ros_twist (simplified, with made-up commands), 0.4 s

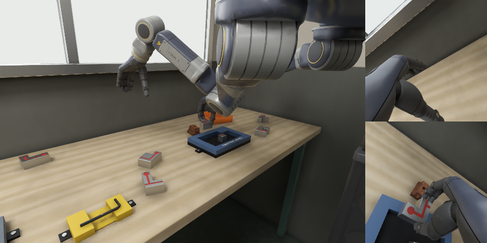R 463 -113 103, 1 0 -100, 99 -15 1, 45, tips 15 16 125, 24 76 125, 6 76 125, -10 42 56, -22 42 51. L 573 158 241, 4 -4 -100, -100 -9 -4, 96, tips 15 12 123, 21 -106 124, 4 -106 125, -13 -107 122, -28 -104 102. Base. Camera -105 518 377, 72 -62 -32, -65 -76 2

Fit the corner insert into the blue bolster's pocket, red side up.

right_twist: {linear: {x: -0.159, y: 0.033, z: -0.029}, angular: {x: 0.00, y: 0.01, z: 0.26}}
right_gripper: {position: 0.030}
right_thumb: {thumb_x: 0.000, thumb_y: 0.000, thumb_z: 0.000}
right_index: {index_x: 0.000, index_y: 0.000, index_z: 0.000}
right_middle: {middle_x: 0.000, middle_y: 0.000, middle_z: 0.000}
right_ring: {ring_x: 0.000, ring_y: 0.000, ring_z: 0.000}
right_little: {little_x: 0.000, little_y: 0.000, little_z: 0.000}
left_twist: {linear: {x: 0.000, y: 0.000, z: 0.000}, angular: {x: 0.00, y: 0.00, z: 0.00}}
left_gripper: {position: 0.096}
left_thumb: {thumb_x: 0.000, thumb_y: 0.000, thumb_z: 0.000}
left_index: {index_x: 0.000, index_y: 0.000, index_z: 0.000}
left_middle: {middle_x: 0.000, middle_y: 0.000, middle_z: 0.000}
left_ring: {ring_x: 0.000, ring_y: 0.000, ring_z: 0.000}
left_little: {little_x: 0.000, little_y: 0.000, little_z: 0.000}
cmd_vel: {linear: {x: 0.000, y: 0.000}, angular: {z: 0.000}}
